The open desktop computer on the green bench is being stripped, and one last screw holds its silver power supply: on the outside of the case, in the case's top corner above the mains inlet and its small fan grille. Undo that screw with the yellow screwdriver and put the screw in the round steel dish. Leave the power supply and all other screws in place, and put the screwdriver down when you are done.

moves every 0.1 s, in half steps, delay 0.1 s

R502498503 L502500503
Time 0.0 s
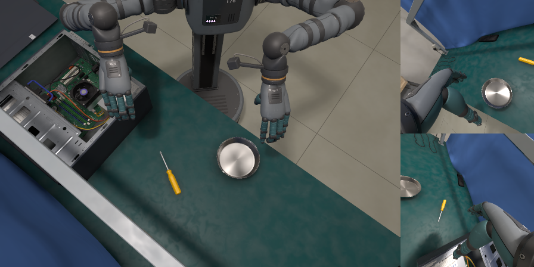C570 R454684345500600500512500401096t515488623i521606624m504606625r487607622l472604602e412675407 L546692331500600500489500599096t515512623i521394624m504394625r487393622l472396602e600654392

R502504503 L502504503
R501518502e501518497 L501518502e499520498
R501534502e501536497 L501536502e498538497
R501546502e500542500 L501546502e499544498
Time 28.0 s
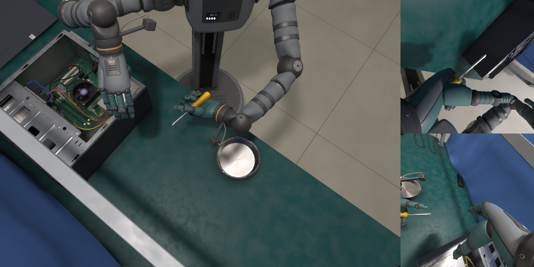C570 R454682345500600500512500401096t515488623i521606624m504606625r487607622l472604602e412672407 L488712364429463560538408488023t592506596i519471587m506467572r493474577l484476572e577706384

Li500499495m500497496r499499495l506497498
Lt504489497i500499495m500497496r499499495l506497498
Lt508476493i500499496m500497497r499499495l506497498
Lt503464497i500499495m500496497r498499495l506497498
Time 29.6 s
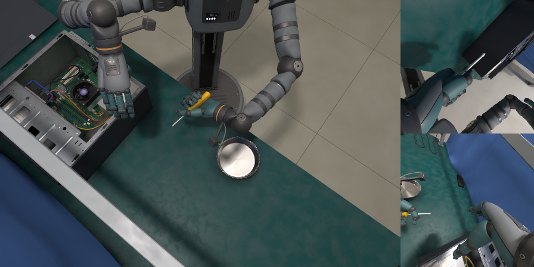C570 R454681345500600500512500401096t515488623i521606624m504606625r487607622l472604602e412672407 L488712364429463560538408488000t552414578i520461566m505460563r494468568l488471563e577706384

Lt506498489i500496498
Lt509500488i501497497m501500501l504499500
Lt509501489i502497497m501498501r496498495
Lt506502492m500497500l504498500
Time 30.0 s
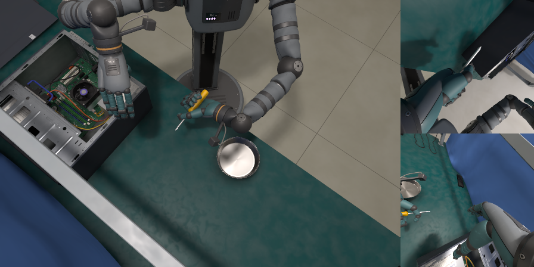C570 R454681345500600500512500401096t515488623i521606624m504606625r487607622l472604602e412672407 L488712364429463560538408488000t559412566i520457563m506461565r494467567l488470562e577706384

Lt498500497i501500499m499496499r496498495
Lt488498502i500502501m498497498
hold
Lt494495505i499502502m500501499r497498495l502502500
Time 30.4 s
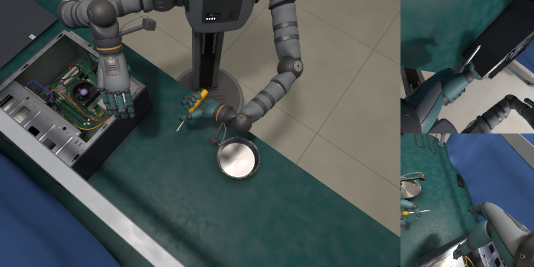C570 R454681345500600500512500401096t515488623i521606624m504606625r487607622l472604602e412672407 L488712364429463560538408488000t557414565i522457562m505459565r494466566l488469561e577706384

Lt492494505m500501497
Lt490494506i498501502
Lt487496504m501501495l502501501
L501498506t491499503i499499500m501500496l502500500
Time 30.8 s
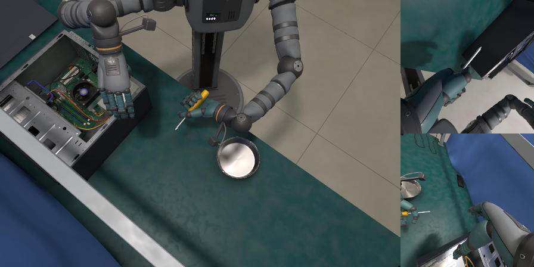C570 R454681345500600500512500401096t515488623i521606624m504606625r487607622l472604602e412672407 L488712364429463560538408488000t549408572i520459565m505460564r494467565l487470560e577706384

L500496526500500504500t497503501m501499497
L497492551502500508500
L495488576504502514500
L495484595506502517500t515501494i501500500m499498503r497497496
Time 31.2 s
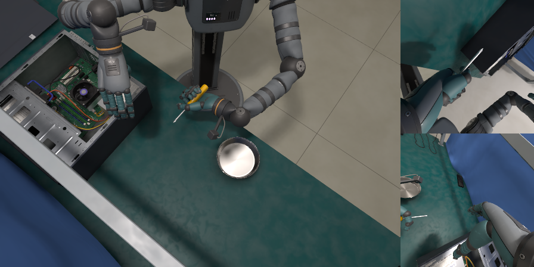C570 R454681345500600500512500401096t515488623i521606624m504606625r487607622l472604602e412672407 L487711372431459560542410486000t544411574i519458564m506461562r493466564l487469559e580708386

L493484603506502517500t522502491i501500499m498497504
L489484603507502519500t524504490m498496505
L475490597512502528500t516502488m498496503
L462498587520500537500t502499493m499497500
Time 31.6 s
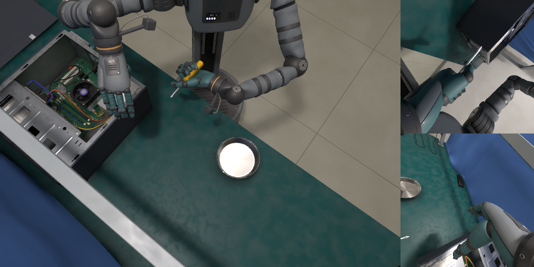C570 R454681345500600500512500401096t515488623i521606624m504606625r487607622l472604602e412672407 L485707394439445557555419481000t566414566i520458563m504459567r493466564l487469559e587718394

L449506562528500542500t492496496m500499496
L443512537531500542500
L454512521525500534500
L471508513516500523500t494496495m501502496
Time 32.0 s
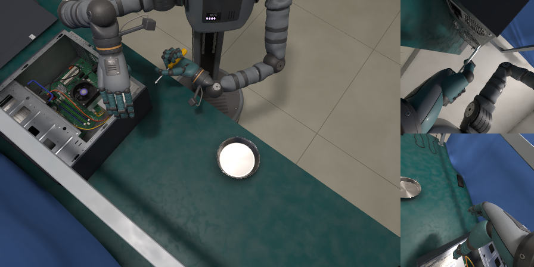C570 R454681345500600500512500401096t515488623i521606624m504606625r487607622l472604602e412672406 L474708405460419543576445466000t565413563i520458563m504458567r493466564l487469559e574734408

L485504507t494495493m503503494
L498500504501500502500m504502493
Lm504501493
Lt493495495m501498495
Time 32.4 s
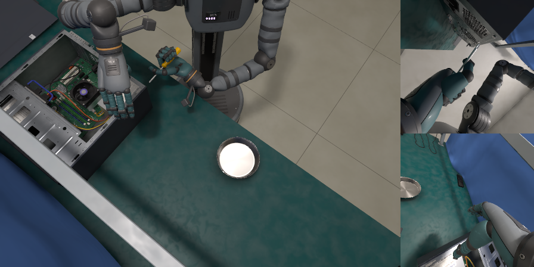C570 R454681345500600500512500401096t515488623i521606624m504606625r487607622l472604602e412672406 L471708406467414538580453464000t565412560i520458563m508462562r493466564l487469560e566737413

L499500503497500495500m498496498
L492500502476504473500e521466442
L485500502456508447500
L482510504448506435500t493496497m497497505
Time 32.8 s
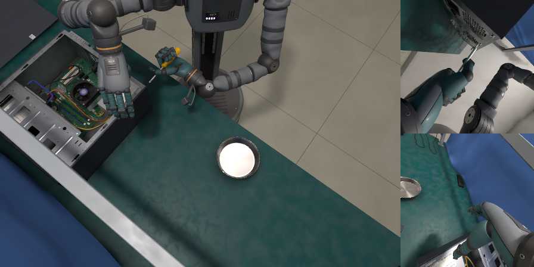C570 R454681345500600500512500401096t515488623i521606624m504606625r487607622l472604602e412672406 L469709407456425549571437469000t565412559i521458563m507461561r493466564l487469560e569734408

L480522510449502433500t493496496m496496505
L481528512450500434500t493495495m497496505
L485528509450500434500t493494493m498495503
L491532505449500433500m500496500
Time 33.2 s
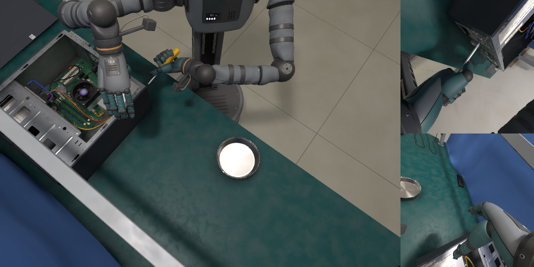C570 R454681345500600500512500401096t515488623i521606624m504606625r487607622l472604602e412672406 L464716409432478570530404499000t564412559i520458563m504459567r493466564l487469560e572710385

L497534499449500433500t493494493m501497496e429374469
L501534494449498433500e413412492
L503530493452498438500e410430506
L502516496470498462500
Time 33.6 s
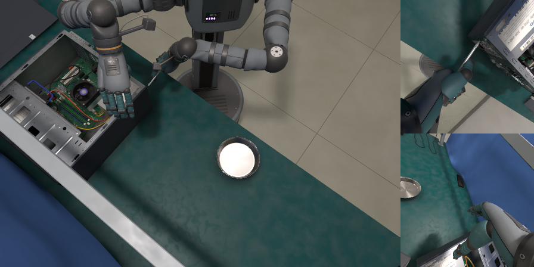C570 R454681345500600500512500401096t515488623i521606624m504606625r487607622l472604602e412672406 L463726408437541566480409537000t565411558i520458563m505458568r493467564l487470560e558683377

L503504501
L504500502499500498500
hold
hold
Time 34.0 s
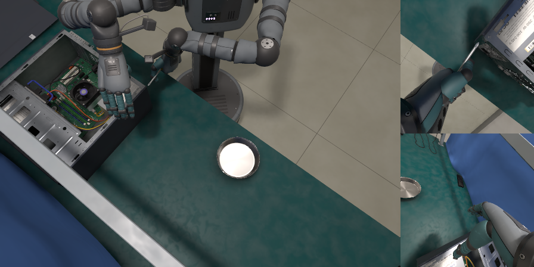C570 R454681345500600500512500401096t515488623i521606624m504606625r487607622l472604602e412672406 L464728408442553561470416544000t566411558i520458563m505458568r493467564l487470560e550677378

hold
hold
L508500505503510501500
L511500507504520500500
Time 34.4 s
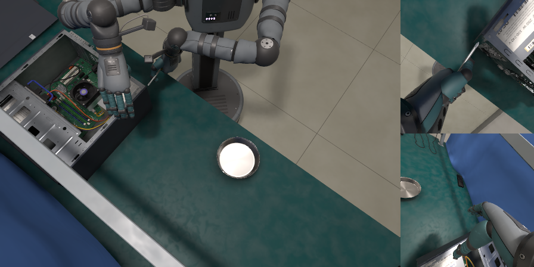C570 R454681345500600500512500401096t515488623i521606624m504606625r487607622l472604602e412672406 L464728408442553562471415544000t565411558i520458563m505458568r493467564l487470560e550677378

hold
L503498501500504500500
L500498500
L499500498
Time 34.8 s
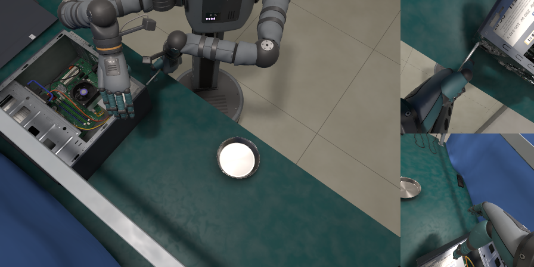C570 R454681345500600500512500401096t515488623i521606624m504606625r487607622l472604602e412672406 L465728408448552568474415545000t566411558i520458563m505458568r493467564l487470560e550678378

L499500498
L498500497
L498498497
L498498497
